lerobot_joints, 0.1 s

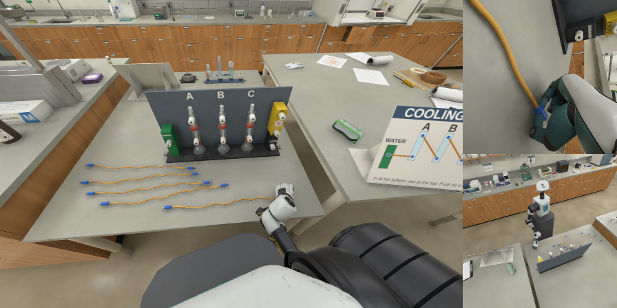R joints -24 10 108 -36 -59 22, 285 -391 0, -14 -54 -83, 97 -25 0, 4, tips 17 31 106, 19 57 107, 7 44 72, -10 40 64, -21 40 58. Torso joints 371. Base. Head -19 49. Camera 74 -29 708, 61 -22 -77, -33 -94 1
{"j1.pos": -24.1, "j2.pos": 10.0, "j3.pos": 108.4, "j4.pos": -36.3, "j5.pos": -58.7, "j6.pos": 21.8, "grip.pos": 4, "thumb_x.pos": 17.4, "thumb_y.pos": 31.2, "thumb_z.pos": 106.0, "index_x.pos": 18.5, "index_y.pos": 57.1, "index_z.pos": 107.1, "middle_x.pos": 6.7, "middle_y.pos": 43.9, "middle_z.pos": 72.2, "ring_x.pos": -9.8, "ring_y.pos": 40.3, "ring_z.pos": 64.2, "little_x.pos": -21.2, "little_y.pos": 39.6, "little_z.pos": 57.7, "t1.pos": 370.8, "forward.pos": 0.0, "left.pos": 0.0, "turn_left.pos": 0.0, "pan.pos": -19.3, "tilt.pos": 48.6}

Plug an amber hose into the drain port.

{"j1.pos": -24.1, "j2.pos": 10.1, "j3.pos": 109.7, "j4.pos": -35.6, "j5.pos": -59.9, "j6.pos": 20.9, "grip.pos": 0, "thumb_x.pos": 19.4, "thumb_y.pos": 51.2, "thumb_z.pos": 95.0, "index_x.pos": 22.5, "index_y.pos": 37.1, "index_z.pos": 94.1, "middle_x.pos": 6.7, "middle_y.pos": 43.9, "middle_z.pos": 69.2, "ring_x.pos": -9.8, "ring_y.pos": 40.3, "ring_z.pos": 61.2, "little_x.pos": -20.7, "little_y.pos": 40.5, "little_z.pos": 55.9, "t1.pos": 370.7, "forward.pos": -0.1, "left.pos": -0.1, "turn_left.pos": 0.0, "pan.pos": -19.3, "tilt.pos": 48.6}
